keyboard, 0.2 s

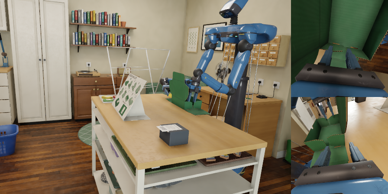R 258 413 1990, 27 38 -88, -96 1 -29, 60. L 390 401 1726, -14 99 -2, 94 14 32, 43. Base. Camera 1309, 1 22 98, 100 -5 0

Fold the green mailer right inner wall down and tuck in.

R> d29 r5 w39 i3 e5
